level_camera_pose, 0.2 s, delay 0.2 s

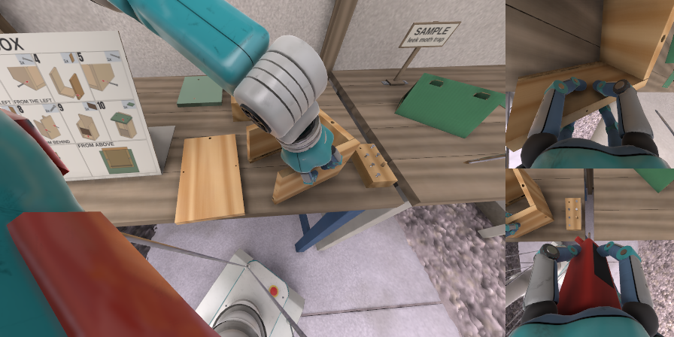R 387 113 123, -4 90 43, 74 32 -60, 34, tips 0 -25 122, 22 0 122, 0 23 122, -25 0 122. L 127 278 203, 47 86 20, 23 -34 91, 18, tips 0 15 122, 16 0 122, 0 -16 123, -17 0 122. Base. Head 35 55. Camera 1225, 0 82 57, 100 0 0
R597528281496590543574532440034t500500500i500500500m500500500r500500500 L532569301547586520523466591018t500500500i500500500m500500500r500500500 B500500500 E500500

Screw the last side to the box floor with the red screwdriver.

R597528281496590543574532440019t500539470i454501452m498452450r550501448 L532570301547586520523466591034t500511500i512500500m500489500r490500500
